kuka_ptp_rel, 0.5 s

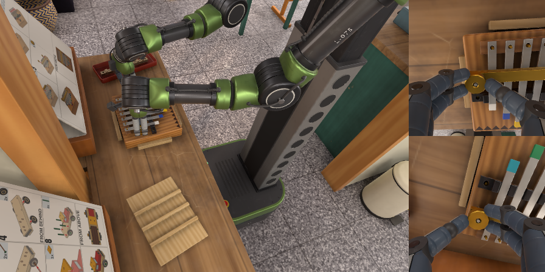R joints -14 9 82 -39 -85 -96, 537 -181 84, 0 1 -100, -36 93 1, 18, tips 0 -18 144, 12 17 146, -12 17 145. L joints -18 16 72 39 -83 96, 533 6 86, 0 1 -100, -15 -99 -1, 18, tips 0 18 144, 12 -17 146, -12 -18 146. Torso joints 814. Base. Camera 618 556 808, -30 -51 -81, -92 36 12

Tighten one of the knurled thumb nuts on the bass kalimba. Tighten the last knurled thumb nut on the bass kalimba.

R: PTP_REL {A1 1.77, A2 6.90, A3 -9.64, A4 7.01, A5 -18.90, A6 29.87}
R: GRIP(3.6)
R: SET_thumb({thumb_x 0.0, thumb_y -3.6, thumb_z 2.0})
R: SET_index({index_x 0.0, index_y 3.4, index_z 1.5})
R: SET_middle({middle_x 0.0, middle_y 2.7, middle_z 1.0})
L: PTP_REL {A1 -1.70, A2 7.66, A3 -11.61, A4 -7.49, A5 -17.66, A6 -30.21}
L: GRIP(3.5)
L: SET_thumb({thumb_x 0.0, thumb_y 3.2, thumb_z 0.8})
L: SET_index({index_x 0.0, index_y -2.4, index_z 1.0})
L: SET_middle({middle_x 0.0, middle_y -1.9, middle_z 0.5})
